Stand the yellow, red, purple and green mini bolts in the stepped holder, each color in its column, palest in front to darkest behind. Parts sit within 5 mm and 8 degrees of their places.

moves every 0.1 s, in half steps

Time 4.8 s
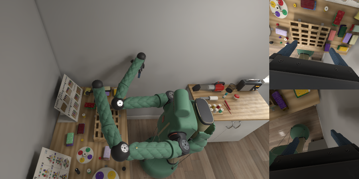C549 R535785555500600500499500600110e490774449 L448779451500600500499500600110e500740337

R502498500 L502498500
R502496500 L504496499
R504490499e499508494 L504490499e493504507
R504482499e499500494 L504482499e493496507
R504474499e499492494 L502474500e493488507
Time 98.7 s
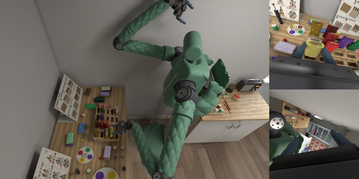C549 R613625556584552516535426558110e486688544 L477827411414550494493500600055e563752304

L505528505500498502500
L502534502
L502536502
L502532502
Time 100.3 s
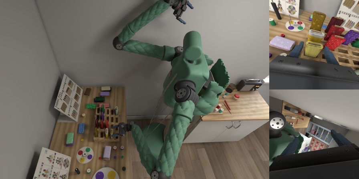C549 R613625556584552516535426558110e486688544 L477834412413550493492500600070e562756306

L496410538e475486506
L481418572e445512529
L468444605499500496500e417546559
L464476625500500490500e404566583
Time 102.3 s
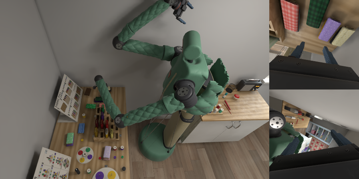C549 R613625557584552516535426558110e486687544 L453836529534594506483500599064e499785417

L457522622
L453524611
L452524588
L453524566
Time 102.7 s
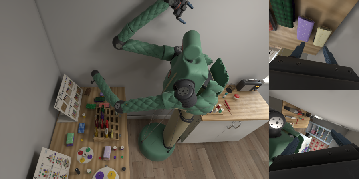C549 R613625558584552516535426558110e486687544 L444841552538592506483500598064e498779446

L468522534
L484514510
L492506493
hold
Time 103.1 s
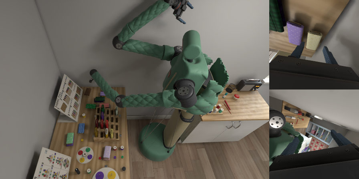C549 R613625557584552516535426558110e486687543 L439845557537593506482500598064e498776455

hold
hold
hold
hold
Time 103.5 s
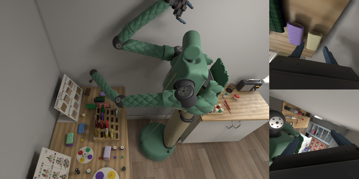C549 R613625557584552516535426558110e486687544 L439845557537593506482500598064e498776455

L503496495
L505496493
hold
hold
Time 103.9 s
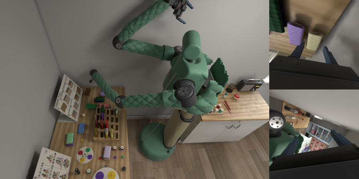C549 R613625557584552516535426558110e486687544 L439845557537593506482500598064e498776454

L502496498
hold
L503504497
L505516497
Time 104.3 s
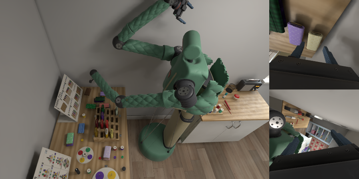C549 R613625557584552516535426558110e486687544 L439845557537593506482500598064e498776455

L505530497500498500500
L505540497
L505544497
L505538497
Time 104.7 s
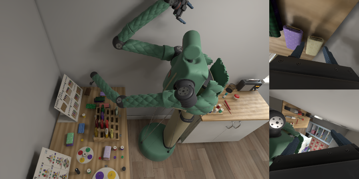C549 R613625557584552516535426558110e486687544 L440854556537593507482500598064e500779457

L503526497
L502514498
L502504498500500500460
L503498497500500500460
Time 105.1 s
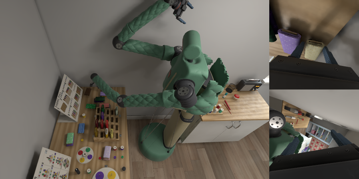C549 R613625557584552516535426558110e486687544 L440858556537593507482500598064e502779459

L503494497500500500460
L502494498500500500490
L502492498500500500490
L505486497500500500490
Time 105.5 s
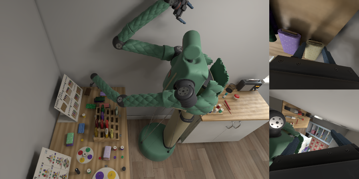C549 R613625557584552516535426558110e486687544 L440858557537593506482501598055e502779459

L514470491e492490492
L531450483
L549436471
L569432458
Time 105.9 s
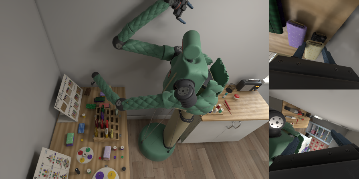C549 R613625557584552516535426558110e486687544 L445850554536593506482500598055e500781448

L580434445
L590438435e507526402
L590446427500500502500
L587454419499500506500
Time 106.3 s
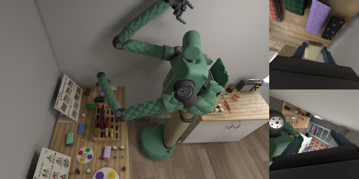C549 R613625557584552516535426558110e486687544 L462838541535593507482500598055e501787425

L581464414498502517500
L571470415494502530500
L566476408493502543500
L562480402492504549500
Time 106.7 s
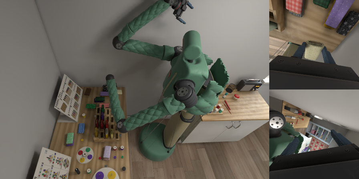C549 R613625557584552516535426558110e486687544 L476832524516599504483499598055e505790402

L558482393491504553500e517482384
L555486387492504555500e523478382
L548488385492504555500e530478385
L545490381492504557500e536476386
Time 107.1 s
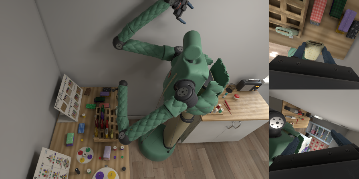C549 R613625557584552516535426558110e486688544 L487829501477597499486498599055e510786377

L539492379492502557500e541474387
L534494376492502555500e549472387
L527496379492502555500e554472392
L522496378492502555500e562468392
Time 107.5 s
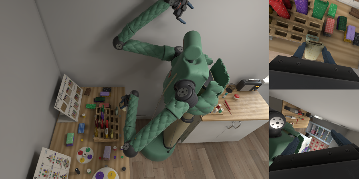C549 R613625556584552516535426558110e486688544 L494828475440580495489497599055e520781353

L516496380492502555500e565466396
L509494375490502556500e571462396
L504494378491502553500e572458400
L500494379494502546500e575450404
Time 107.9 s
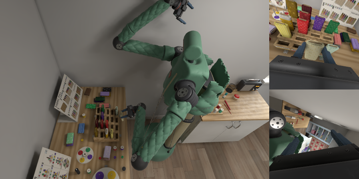C549 R613625556584552516535426558110e486688544 L496828449415552493491499600055e535773331

L494496379495502534500e573436406
L486498370e575418404
L476500374497500507500e571412413
L472500391e559422432
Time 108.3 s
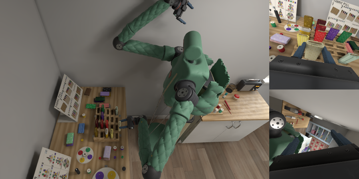C549 R613625556584552516535426558110e486688544 L493828423408538493493500600055e551758312

L474500422e540444456
L483504459e520470477
L491504486
L498502498
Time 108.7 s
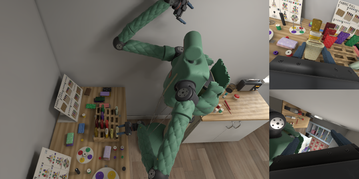C549 R613625556584552516535426558110e486689544 L488829412408538493492500600055e557750306

hold
hold
hold
hold
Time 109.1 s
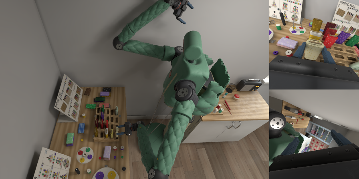C549 R613625556584552516535426558110e486688544 L488829412408538493492500600055e557750306

L503496503
L501496506
L501498506
hold
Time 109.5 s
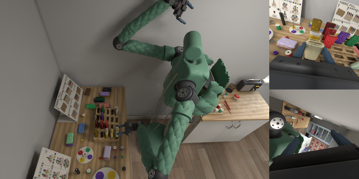C549 R613625556584552516535426558110e486688544 L488829412408538493492500600055e556751306

hold
hold
L502506502
L502516502502502502500
L503526503
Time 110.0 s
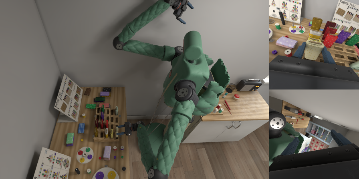C549 R613625556584552516535426558110e486688544 L488831412407537493493500600055e556752307

L502532502
L502534502
L502530502e486512511
L502524502
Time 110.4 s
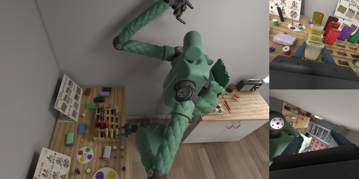C549 R613625556584552516535426558110e486688544 L488838412407537494493499600055e556755308

L502516502
L502508502
L502504502500500500515
hold
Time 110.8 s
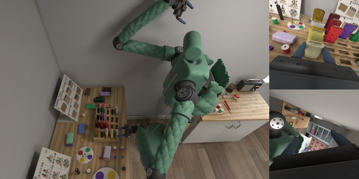C549 R613625556584552516535426558110e486688544 L488841412407537494493499600055e555756309

hold
hold
L502496502
L505490503
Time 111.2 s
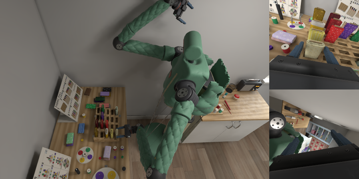C549 R613625556584552516535426558110e486689544 L488841412407537494493499600070e555756309

L505478503
L502448502
L495422505
L469408525e479470498
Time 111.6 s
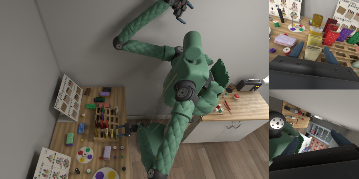C549 R613625556584552516535426558110e486688544 L488832412407537494493499600070e557752307

L439414548500500498500e451482517
L423434570499500486500e426494537
L424458580500500473500e416498547
L433476585504500460500e409492553
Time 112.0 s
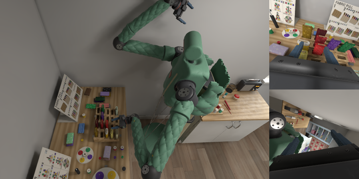C549 R613625557584552516535426558110e486689544 L474820425411546494493500600070e544750313

L443484584505500450500
L453488584504500444500
L456490588505500439500
L455492592505500438500e399482582
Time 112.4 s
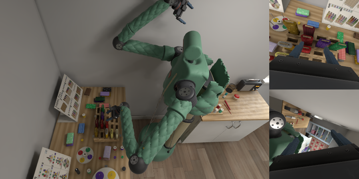C549 R613625556584552516535426558110e486688544 L462817442435576495493500600070e525748325

L455494594505500438500e401482589
L456492600504500436500e405490599
L458492606506500433500e406494613
L462494607505500431500
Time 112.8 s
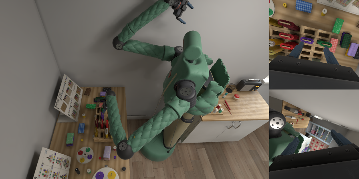C549 R612625557584552516535426558110e486688544 L452817462474597498493500600070e506745345

L463494609507500431500
L466496608506500433500
L469504601505500438500
L474518596505500439500
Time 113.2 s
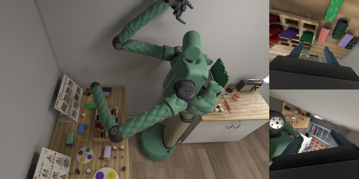C549 R613625557584552516535426558110e486687544 L444817484521598501493500600070e492749372

L480536584505500441500
L493562559504500446500
L503582532503500450500e497560617
L509596512504500460500e505558599
